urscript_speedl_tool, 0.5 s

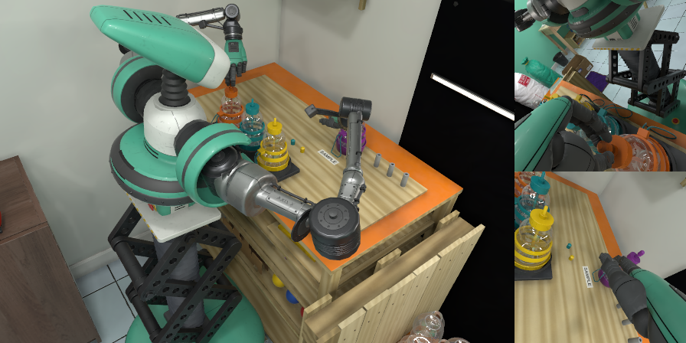R 235 751 961, 0 100 1, 8 -1 100, 30, tips 55 104 75, 27 143 97, 4 153 102, -17 145 98, -40 123 86. L -79 757 1326, 0 100 0, -8 0 100, 10, tips 15 -32 125, 24 -55 125, 6 -58 125, -10 -43 56, -22 -41 51. Base. Camera 1848, 1 66 75, 100 -2 0

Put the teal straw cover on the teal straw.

speedl(in_tool([0.000, 0.000, 0.000, 0.00, 0.00, 0.00]), a=5) # right
rq_move(176) # right
set_thumb([0.000, 0.000, 0.000]) # right
set_index([0.000, 0.000, 0.000]) # right
set_middle([0.000, 0.000, 0.000]) # right
set_ring([0.000, 0.000, 0.000]) # right
set_little([0.000, 0.000, 0.000]) # right
speedl(in_tool([-0.006, -0.002, -0.043, 0.00, 0.00, -0.01]), a=5) # left
rq_move(151) # left
set_thumb([0.000, 0.026, 0.000]) # left
set_index([0.000, -0.034, 0.001]) # left
set_middle([0.000, -0.031, 0.000]) # left
set_ring([0.000, 0.004, 0.011]) # left
set_little([0.000, 0.003, 0.009]) # left
set_base([0.000, 0.000, 0.000])
